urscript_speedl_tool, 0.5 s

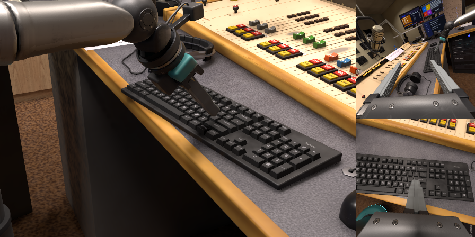R 53 339 747, 51 77 38, 58 1 -82, 0. L -209 156 1140, 81 11 -58, -58 29 -76, 80. Camera 390, 0 43 90, 100 1 0

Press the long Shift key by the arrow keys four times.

speedl(in_tool([0.000, 0.020, 0.005, 0.00, 0.01, 0.00]), a=5) # right
rq_move(254) # right
speedl(in_tool([0.000, 0.000, 0.000, 0.00, 0.00, 0.00]), a=5) # left
rq_move(0) # left
